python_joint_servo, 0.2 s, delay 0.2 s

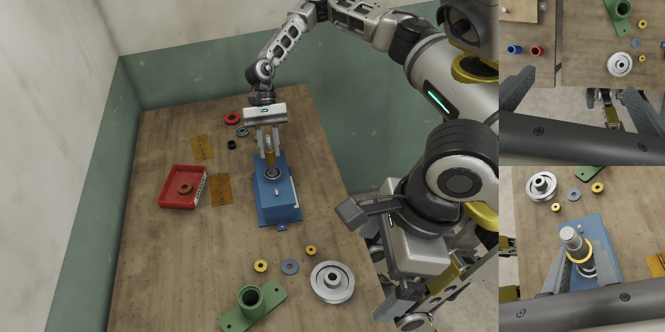R joints 102 67 -113 110 -52 45 -57, 431 -169 955, 12 70 -70, 98 -18 0, 26. L joints -12 119 40 109 -60 88 -160, 387 310 1168, 27 -7 -96, -26 -96 0, 110. Torso joints 391. Base. Camera 542 541 1648, -5 -70 -71, -97 21 -14
right.servo_j([1.782, 1.163, -1.971, 1.915, -0.899, 0.793, -0.997])
right.gripper.move(0.026)
left.servo_j([-0.210, 2.078, 0.699, 1.896, -1.040, 1.529, -2.788])
left.gripper.move(0.110)
torso.move(0.391)
base.move(0.000, 0.000, 0.000)

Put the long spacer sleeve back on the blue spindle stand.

right.servo_j([1.665, 1.143, -1.982, 1.886, -0.914, 0.708, -1.078])
right.gripper.move(0.000)
left.servo_j([-0.210, 2.077, 0.699, 1.896, -1.040, 1.530, -2.788])
